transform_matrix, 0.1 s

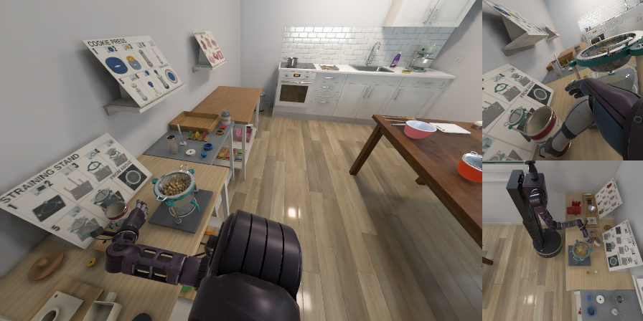R 566 -312 935, 89 -24 -38, -26 -97 0, 81, tips 13 -17 100, 17 97 100, 3 97 102, -11 97 98, -24 94 81. Base. Head -77 40. Camera 69 -85 1473, 17 -74 -65, -98 -22 0
matrix: 0.369 -0.257 0.893 0.566 -0.100 -0.966 -0.236 -0.312 0.924 -0.002 -0.383 0.935; gripper: 0.081; thumb: 0.013 -0.017 0.100; index: 0.017 0.097 0.100; middle: 0.003 0.097 0.102; ring: -0.011 0.097 0.098; little: -0.024 0.094 0.081
base: 0.000 0.000 0.000
head: -1.349 0.701

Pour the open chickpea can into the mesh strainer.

matrix: 0.366 -0.258 0.894 0.551 -0.097 -0.966 -0.239 -0.308 0.926 0.001 -0.378 0.983; thumb: 0.013 -0.018 0.099; middle: 0.003 0.098 0.101
